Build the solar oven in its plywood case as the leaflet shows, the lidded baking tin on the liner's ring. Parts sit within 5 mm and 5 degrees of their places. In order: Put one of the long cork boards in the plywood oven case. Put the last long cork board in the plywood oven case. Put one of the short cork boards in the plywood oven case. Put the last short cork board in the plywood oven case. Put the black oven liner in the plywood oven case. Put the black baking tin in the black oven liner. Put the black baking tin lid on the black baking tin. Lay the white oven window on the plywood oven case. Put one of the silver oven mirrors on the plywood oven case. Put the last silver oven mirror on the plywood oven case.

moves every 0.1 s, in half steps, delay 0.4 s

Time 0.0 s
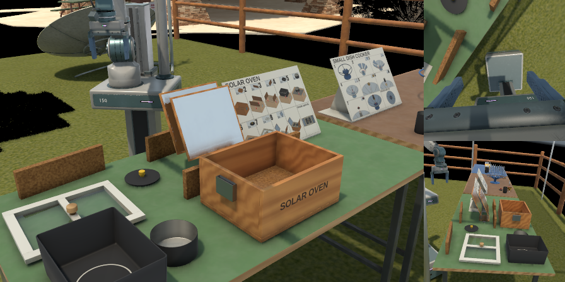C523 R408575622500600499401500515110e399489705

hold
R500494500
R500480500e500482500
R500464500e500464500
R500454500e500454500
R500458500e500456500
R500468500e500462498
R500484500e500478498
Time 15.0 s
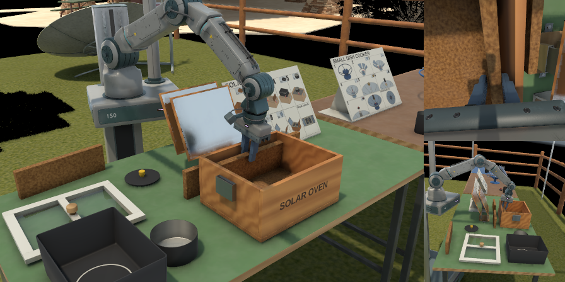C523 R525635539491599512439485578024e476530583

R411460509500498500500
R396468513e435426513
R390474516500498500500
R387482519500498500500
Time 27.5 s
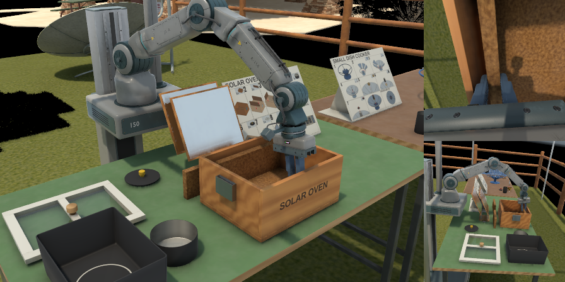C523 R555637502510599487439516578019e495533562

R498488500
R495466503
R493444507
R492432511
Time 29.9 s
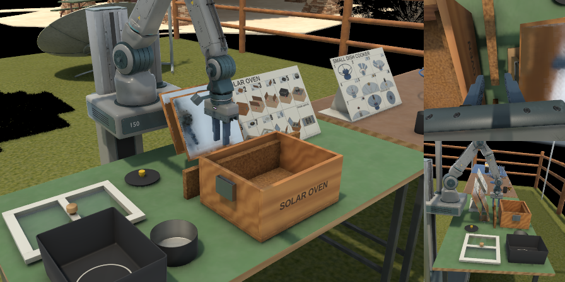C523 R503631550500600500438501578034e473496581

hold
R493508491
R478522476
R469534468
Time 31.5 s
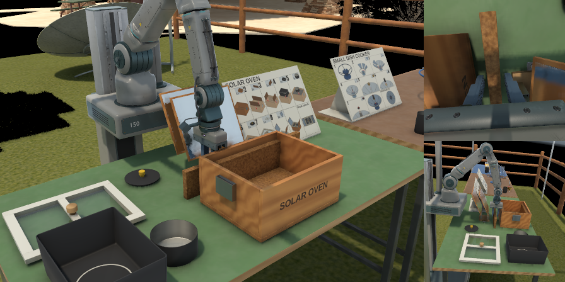C523 R496646542500600500438500578034e476506568

R500484500
R500456500
R502424500500498500500
R503400505500496500500e448440554
R509390510500494500500
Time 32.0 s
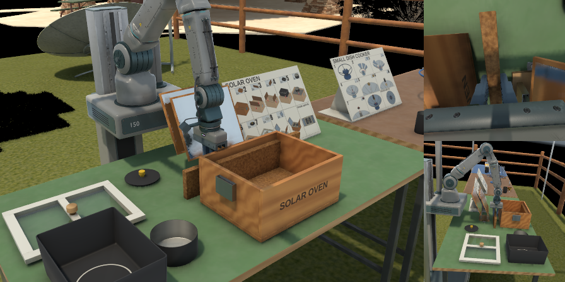C523 R496646543500600500438500578019e475505569

R511388516500490500500
R518398523500484500500
R524416528502480500500
R528434535502476500500
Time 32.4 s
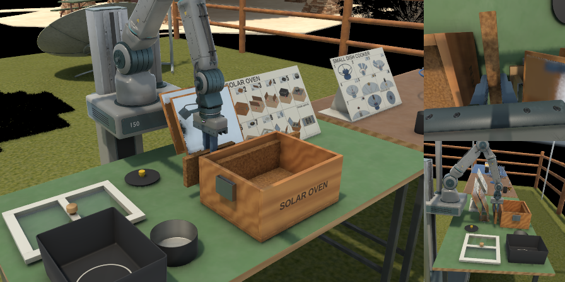C523 R496630543500600500436500577019e466494579

R534446540500472500500
R541454544500468500500
R548462541500464498500
R556468530500462498500
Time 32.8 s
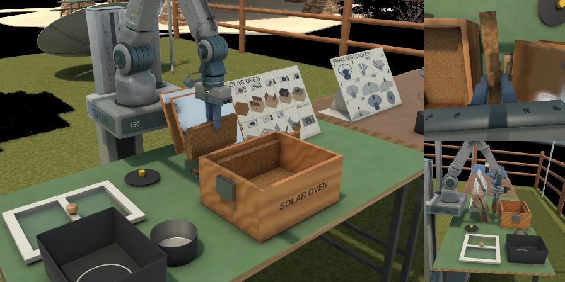C523 R499612547500600500429500571019e459487589

R560474518500460500500
R564478505500460500500
R568482491500460500500
R570486480500462498500
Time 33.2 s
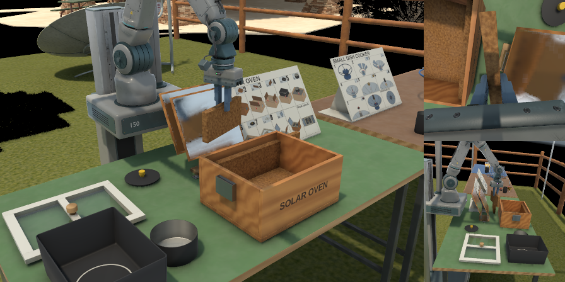C523 R509601557501600500413501550019e456484596

R574490470500462498500
R577494463500460498500
R580498457500460500500
R576502456498464500500
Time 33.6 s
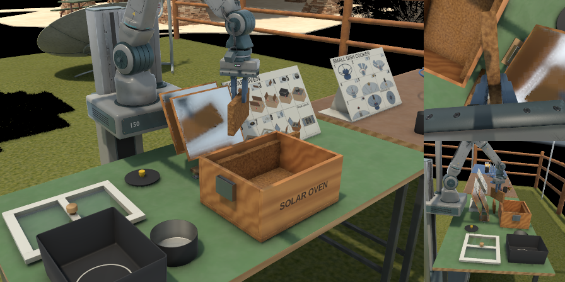C523 R522597557500600500403500524019e462487593

R570504457498468498500
R560506460500472498500
R551508462500476498500
R537508472500484500500
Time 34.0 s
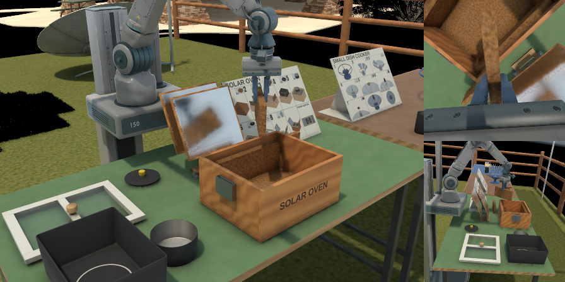C523 R536596551501600500400501499019e469492587

R518504487498492500500
hold
hold
hold
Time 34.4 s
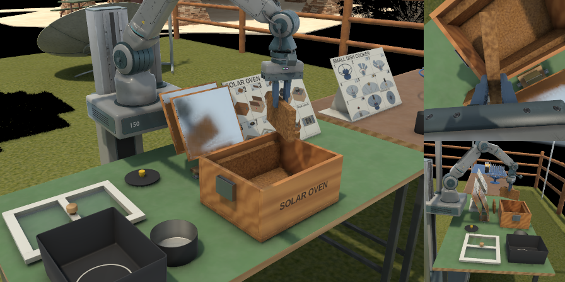C523 R549597542501600500402501479019e478501579

R516514478
R529530462
R526550464
R513562482
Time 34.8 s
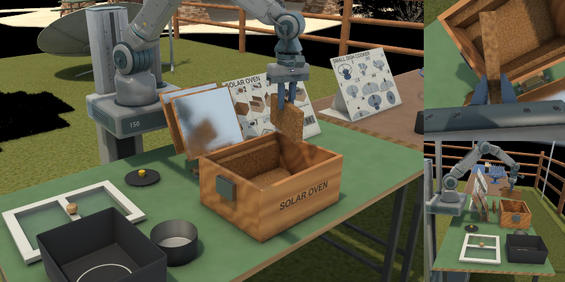C523 R552597541501600499403501475019e480502578

R503566496500500498500
R500572502501498496500
R500584502501496494500
R501590504504492490500
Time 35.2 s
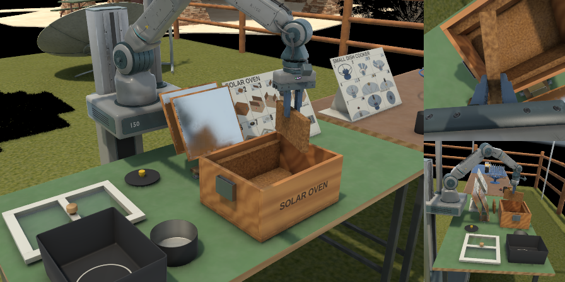C523 R556603535501600500403501475019e485509574

R503578507504486490500
R509558508504478490500
R512536510504470490500
R516524513506464491500
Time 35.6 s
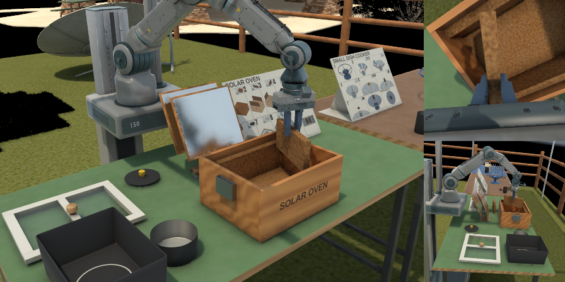C523 R556621535504600500404504473019e489516569

R516518511503464492500e491522468
R516516513503466492500e493522472
R516514513503476494500
R518512515503486496500
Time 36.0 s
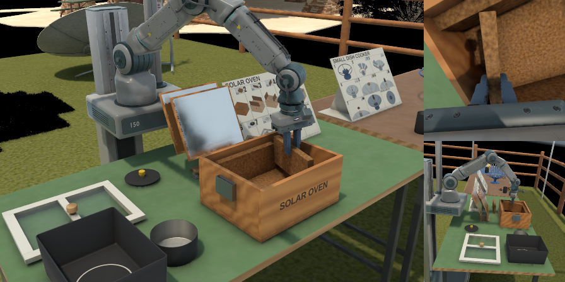C523 R558632536509599504409510460019e489521565

R516510513500494498500
R512512510
R505508505
hold
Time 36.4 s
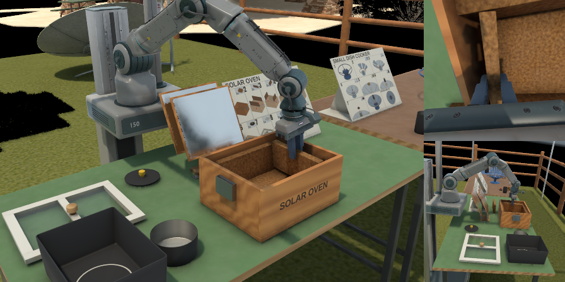C523 R562636539513599509421516440019e489526560

hold
R503502505502500498510
R503502505502500498505
hold
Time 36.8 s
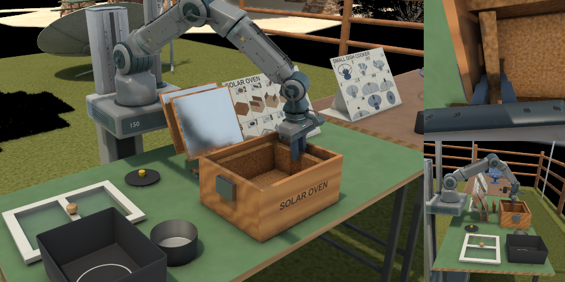C523 R564637541513599509422515439019e490527560

hold
R502488500
R496466497
R492442497
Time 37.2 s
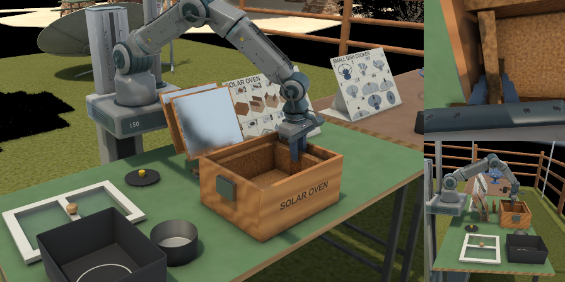C523 R564638541513599509422516439023e490527560

R489428494
R490430496498494500510
R493440503496482499500
R495454515496472501500
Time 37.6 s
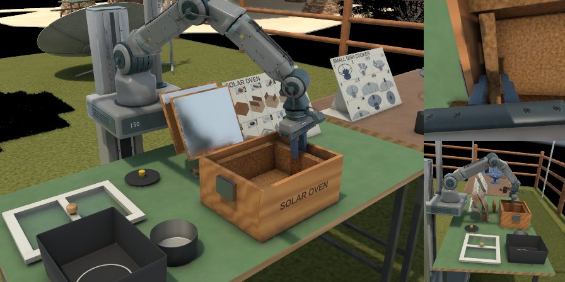C523 R564633540513599509423516439024e489526560

R498466522494466501500
R502474527494462501500
R501478529494458501500
R503480529494458499500
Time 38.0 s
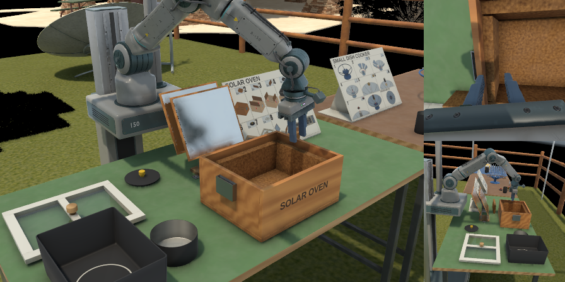C523 R562620541513599509428515432034e484517563

R503482531494460499500
R502486533494460501500
R502488537494460501500
R501492539496458501500
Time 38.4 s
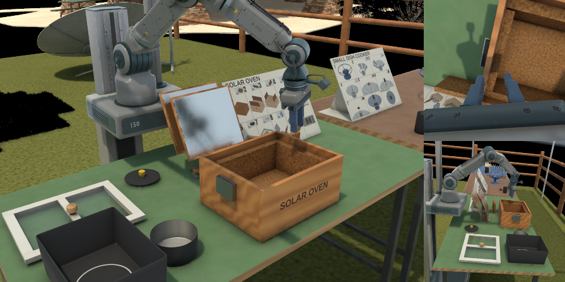C523 R562614547510599507452511413034e483513566

R499494542496458501500
R495502550496460501500
R496508560496460501500
R493518566496462501500
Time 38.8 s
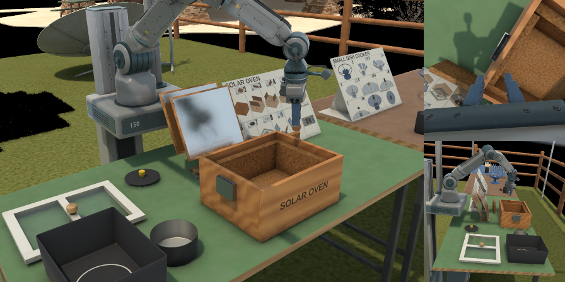C523 R563612554508600505479507402034e482511568

R490526567496466501500
R487532565496468501500
R484538560498468502500
R479546551497466504500e512510502
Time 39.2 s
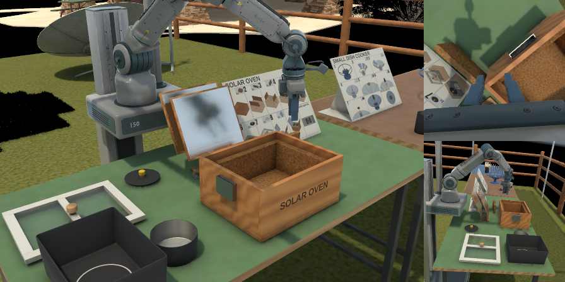C523 R562613566505600504508503400034e483510571

R475550540497462504500
R473550530498460502500
R470550519498460502500
R470546509498462502500
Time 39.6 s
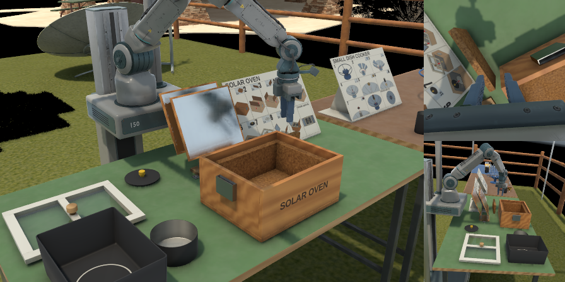C523 R559620577504600503528501404034e485509574

R475538502497468504500
R484526499500480502500
R492512501
R496502499500498500500
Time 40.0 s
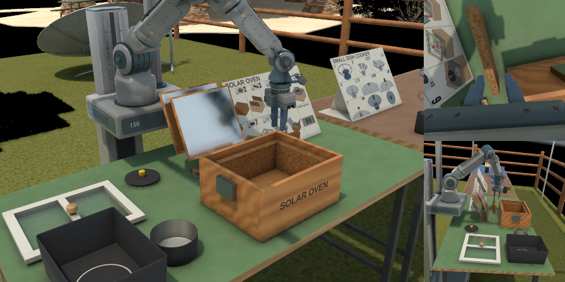C523 R553632583501600501556500417034e488513573

hold
hold
R518512515
R531526530
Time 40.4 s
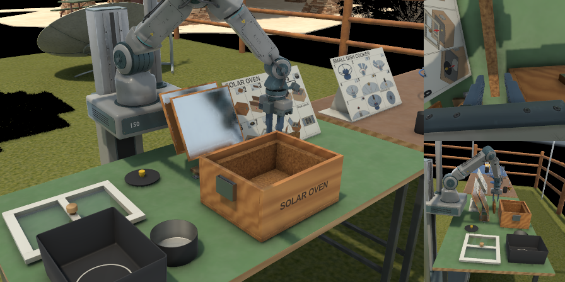C523 R550635583500600500564500423034e489514571

R531536532
R523536520
R514536513500502500500
R511534508
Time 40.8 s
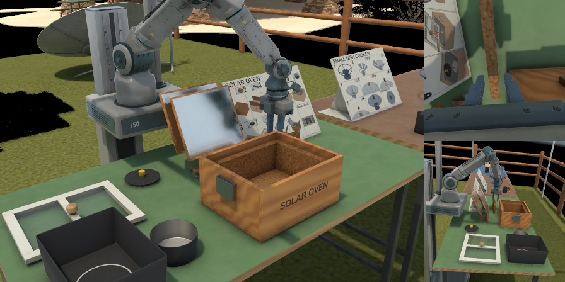C523 R552636585500600500564500423034e490515572

R507524507
hold
hold
hold
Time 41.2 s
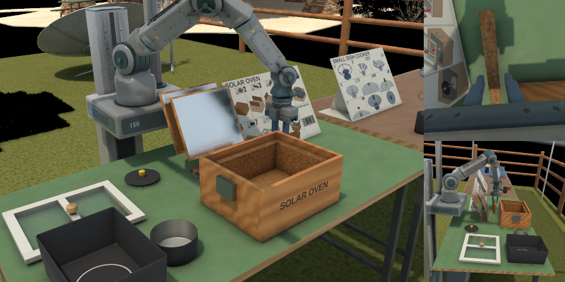C523 R557644589500600500563500422034e497522574

R500498498500500500466
hold
hold
hold
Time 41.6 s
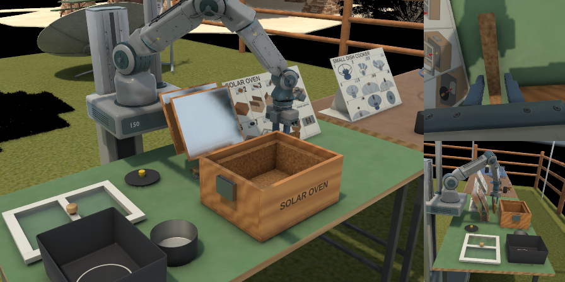C523 R558646589500600500563500422034e499524575

R498496502
R498480500500504500500
R496456497498510500500
R488430490498518500500
R476412484500524500500
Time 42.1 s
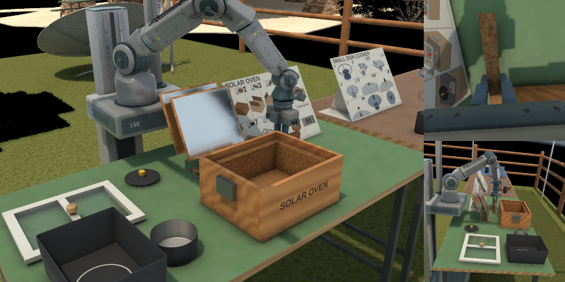C523 R558646589500600500563500422019e499523575

R467400478500526500500
R466398476500526500500
R464398474500524500500
R461400467502522500500
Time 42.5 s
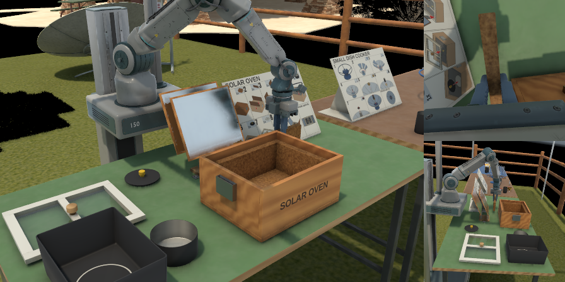C523 R555633588500600500554499416019e492514576

R461408455500524500500e428450504
R460420447500528500500
R465438443500526502500
R469454442500524502500
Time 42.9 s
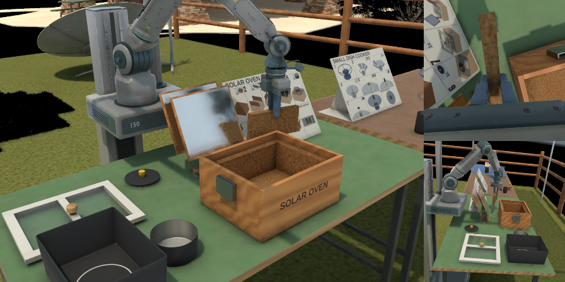C523 R548612582501600500538500408019e477500578

R467466429500528500500
R462472412500534500500
R461480398500538500500
R461490394500538500500
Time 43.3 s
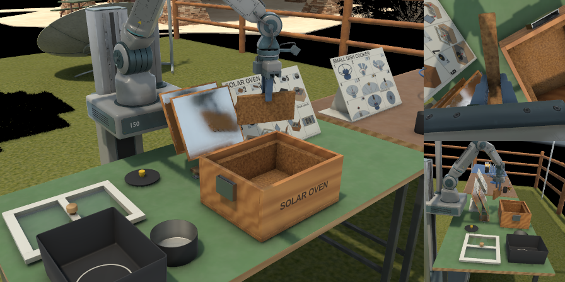C523 R541600572500600500523500403019e468495579

R461498394500536500500
R461502394500536500500
R459504394500536500500
R461506398498536500500
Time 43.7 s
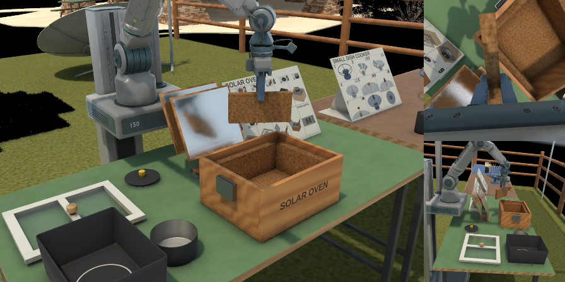C523 R534595554500600500499500400019e461492578

R463506410498532500500
R466508423500526500500
R470508436500522500500
R475508447500516500500
